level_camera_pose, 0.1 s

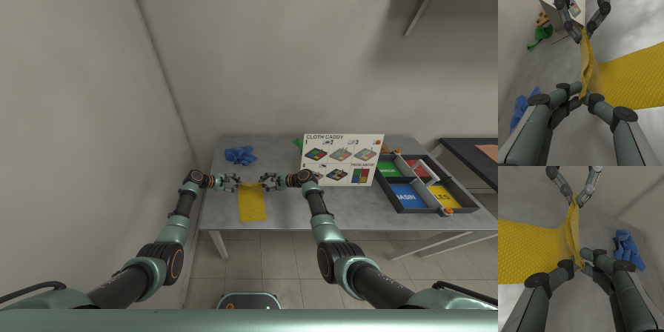R 70 690 492, -73 58 36, 0 -53 85, 0, tips 0 -7 147, 12 6 148, -12 6 148. L -57 690 489, 73 58 36, 0 53 -85, 0, tips 0 8 147, 12 -5 148, -12 -5 148. Base. Head 0 49. Camera 1610, 0 75 66, 100 0 0
R518673373427558536500447585000t500500500i500500500m500500500 L486673372573558536500553415000t500500500i500500500m500500500 B500500500 E500500

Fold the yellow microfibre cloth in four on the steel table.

R518675369427555541501441581000t500511495i500491496m500491496 L486675367573555540500558419000t500480490i500516492m500516493
